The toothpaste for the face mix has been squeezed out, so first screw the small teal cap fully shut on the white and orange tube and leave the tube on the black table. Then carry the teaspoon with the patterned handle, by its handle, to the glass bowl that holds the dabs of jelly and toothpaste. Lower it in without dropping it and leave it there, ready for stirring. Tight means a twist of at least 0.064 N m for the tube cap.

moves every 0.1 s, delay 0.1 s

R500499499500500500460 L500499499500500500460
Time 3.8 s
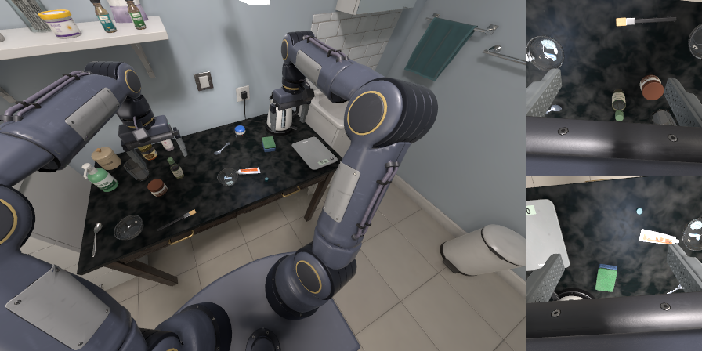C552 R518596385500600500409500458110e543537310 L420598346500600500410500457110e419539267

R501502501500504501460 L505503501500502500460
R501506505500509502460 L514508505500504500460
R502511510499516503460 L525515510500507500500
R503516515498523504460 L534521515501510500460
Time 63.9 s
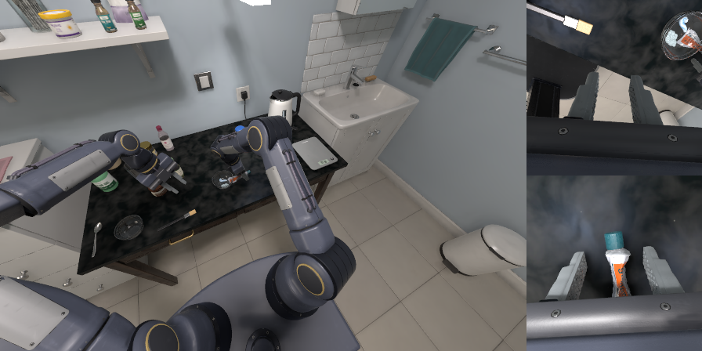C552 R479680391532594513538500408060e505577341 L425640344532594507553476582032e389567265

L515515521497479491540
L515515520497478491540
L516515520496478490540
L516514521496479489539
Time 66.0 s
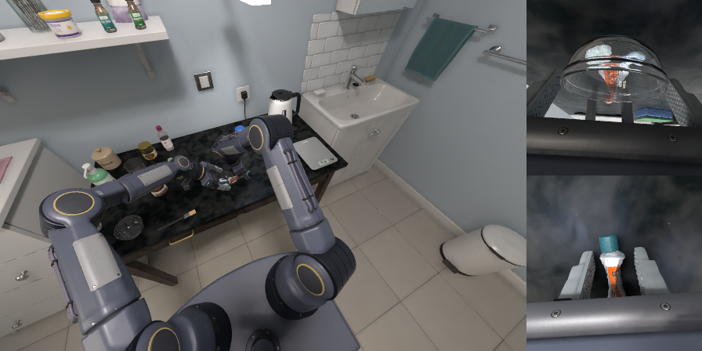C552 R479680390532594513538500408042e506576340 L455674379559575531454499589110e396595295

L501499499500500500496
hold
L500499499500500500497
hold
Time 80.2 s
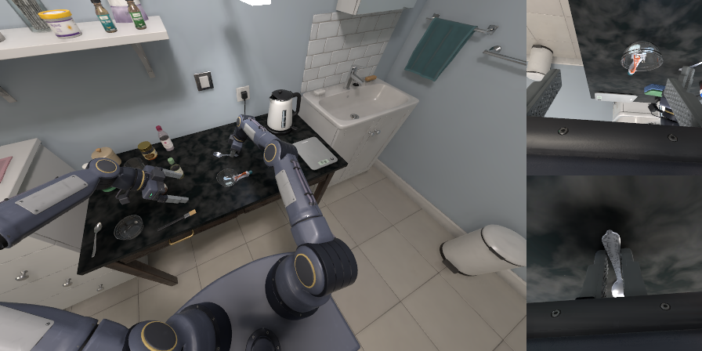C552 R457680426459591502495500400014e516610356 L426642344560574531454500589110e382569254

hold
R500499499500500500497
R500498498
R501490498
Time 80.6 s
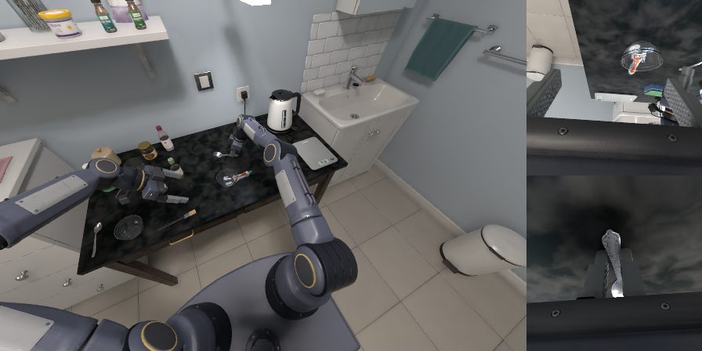C552 R457680426459591502495500400013e515611356 L426642344560574531454500589110e382569254

R502479498
R502467496
R502460492500500499500
R506462482500499495500
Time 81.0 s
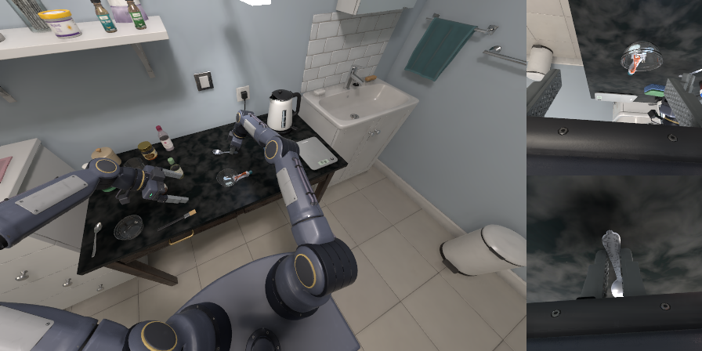C552 R457673425459591502495500400013e517605355 L426642344560574531454500589110e382569254

R510470472500498490500
R513477463500498487500
R515484458500497485500
R516490457500497485500
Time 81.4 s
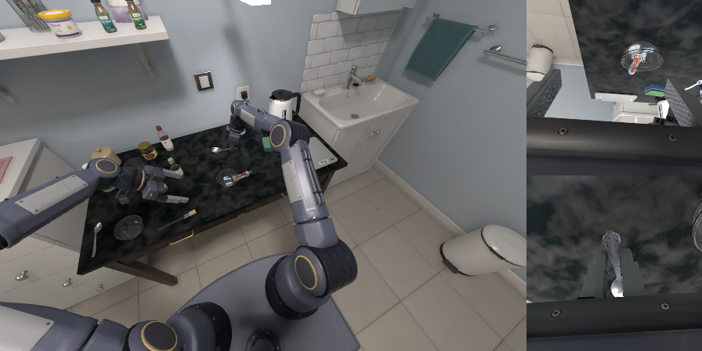C552 R460660417468595502496501400013e520585350 L426642344560574531454500589110e382569254

R516493456500497484500
R516495456500497484500
R515495456499497484500
R513495462499498486500
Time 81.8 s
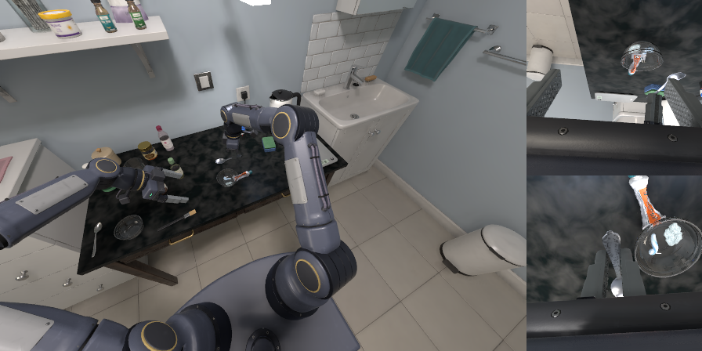C552 R466656399490600502501502400013e520569341 L426642344560574531455500589110e382570254

R511496467499498488500
R509497475499498491500
R507497482499499493500
R504498491
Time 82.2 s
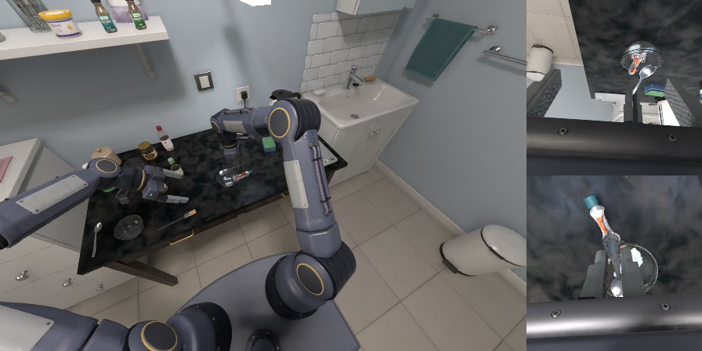C552 R471655384509600501504501400013e518562334 L426642344560574531454500589110e382570254

hold
hold
hold
hold
hold
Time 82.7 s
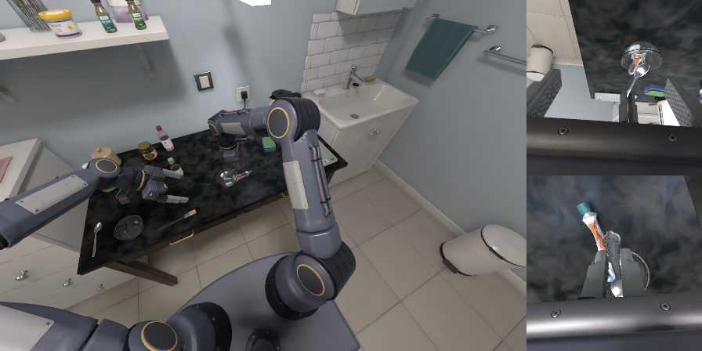C552 R473654381514599501505500400013e517562333 L426642344560574531454500589110e382570254

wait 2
R501505500500500501500
R501512500501500502500
R501519500501501502500
R501522500501502503500
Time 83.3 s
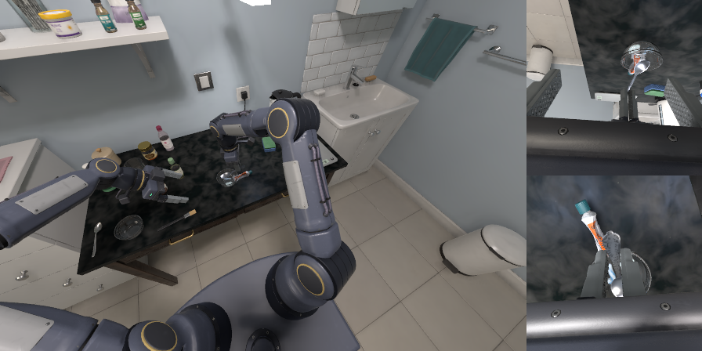C552 R473657381512599501505500400013e517562334 L426642344560574531454500589110e382570254

R501521500501502503500
R501517499501501503500
R500512499501501502500
R501507499
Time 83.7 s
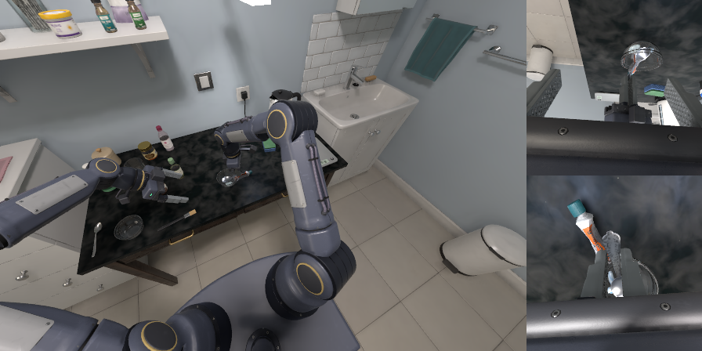C552 R473666381509600502502502400013e517565336 L426642344560574531454500589110e382570254

R501503500
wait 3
R501499499500500500518
hold
hold
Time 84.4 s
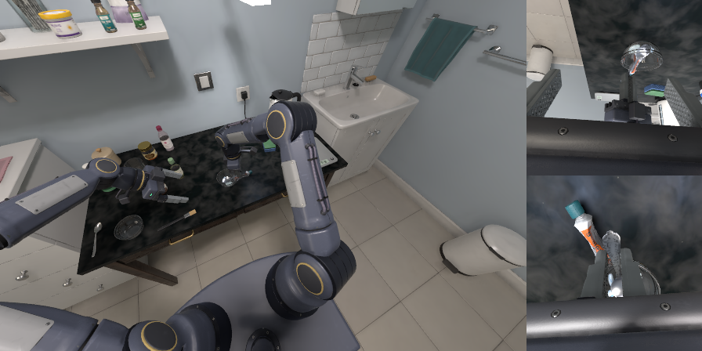C552 R473668381508600502501502400013e517565337 L426642344560574531454500589110e382570254

hold
hold
hold
R500495499
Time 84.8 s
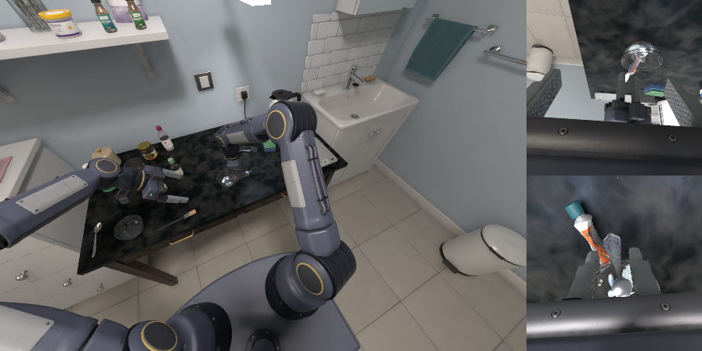C552 R473668381508600502501502400031e517565337 L426642344560574531454500589110e382570254

R499485499
R503474499
R511465498
R521463496
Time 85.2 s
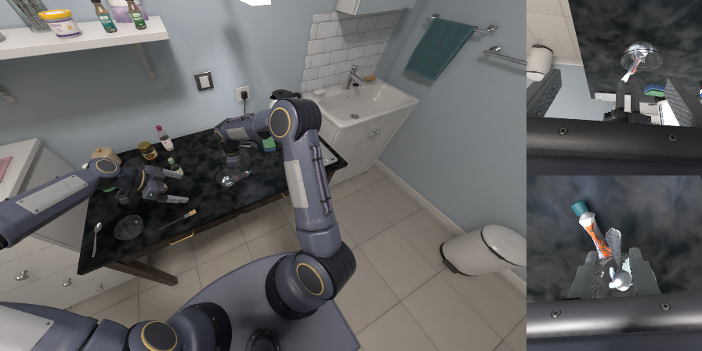C552 R474660381508600502501502400031e518563335 L426642344560574531454500589110e382570254

R530467496
R537471496
R540474496
R536478495
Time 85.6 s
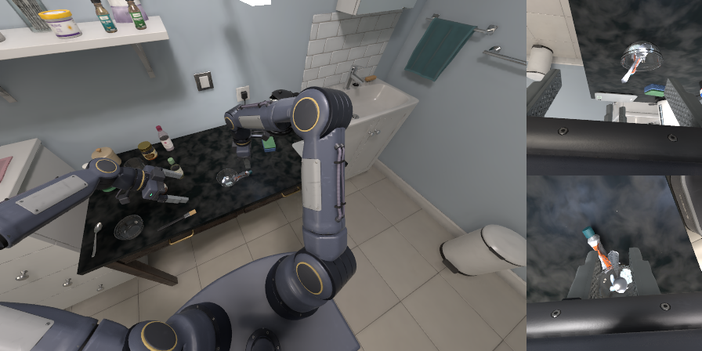C552 R487647380508600502501502400031e529554328 L426642344560574531454500589110e382570254

R532481496
R525484497
R520488498
R513492498
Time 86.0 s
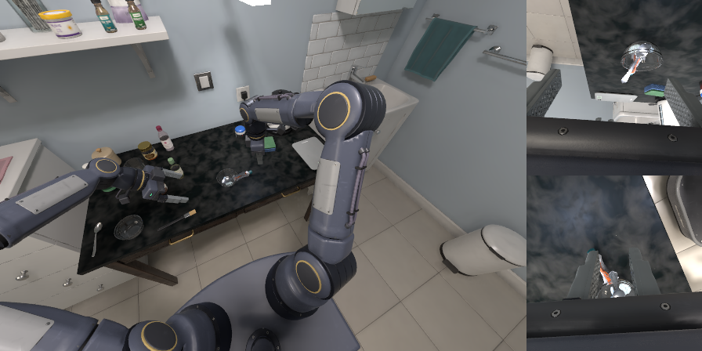C552 R499639379508600502501502400031e539549322 L426642345560574531454500589110e382570254

hold
hold
hold
hold
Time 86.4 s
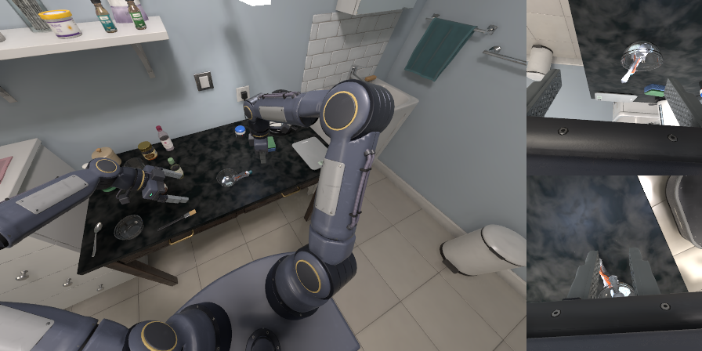C552 R501638378508600502501502400031e541548320 L426642345560574531454500589110e382570254

hold
hold
hold
hold
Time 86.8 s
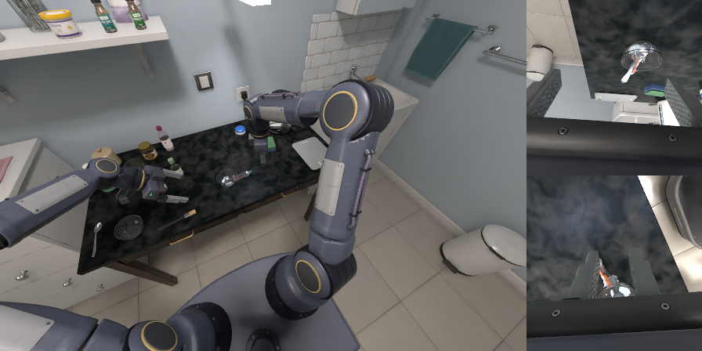C552 R501638378508600502501502400031e541548320 L426642345560574531454500589110e382570254

hold
hold
hold
hold
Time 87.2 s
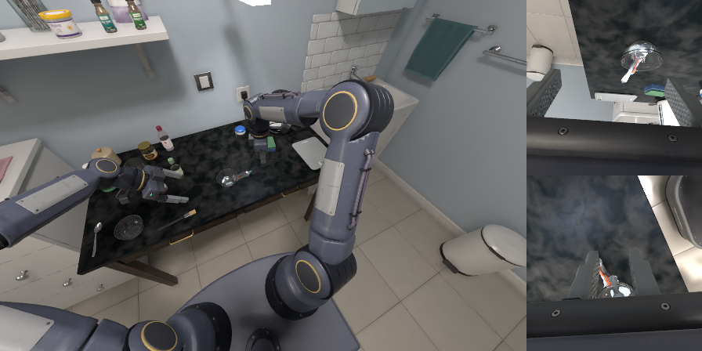C552 R501638378508600502501502400031e541548320 L426642345560574531454500589110e382570254

done
